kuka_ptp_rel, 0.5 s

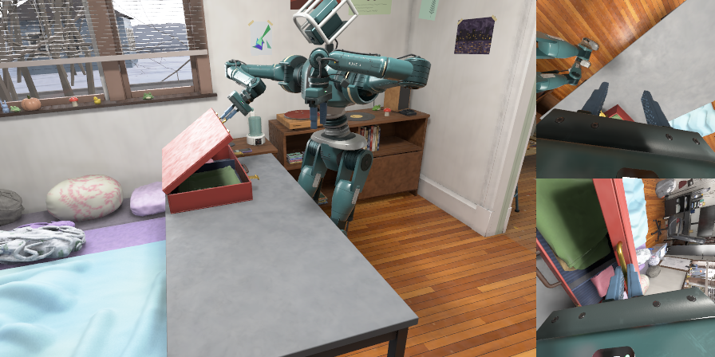R joints 99 53 -104 137 -142 95 16, 460 -226 300, 74 -27 -61, 58 -21 79, 8. L joints 120 67 -102 112 106 -100 -25, 394 313 363, 0 0 -100, 94 34 0, 59. Torso joints 453. Base. Camera 1198 1139 666, -53 -75 -40, -80 59 -5

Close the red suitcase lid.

R: PTP_REL {A1 -9.37, A2 -2.89, A3 -5.16, A4 2.12, A5 -7.78, A6 1.14, A7 8.27}
R: GRIP(5.2)
L: PTP_REL {A1 -0.12, A2 -0.05, A3 -0.07, A4 -0.01, A5 -0.09, A6 0.13, A7 0.00}
SET_torso({t1 0.9})
